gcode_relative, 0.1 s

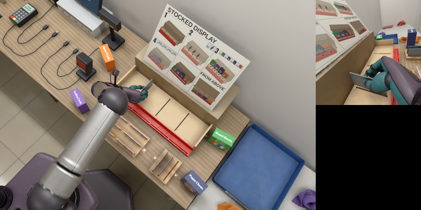R 651 104 137, 78 -6 -62, 1 -99 10, 0, tips 15 39 124, 21 54 126, 4 53 125, -12 51 122, -28 50 109. Base. Camera 229 -215 1322, 31 17 -94, 61 -79 7

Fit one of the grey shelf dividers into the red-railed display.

G91 G1 X0.8 Y-0.3 Z-1.3
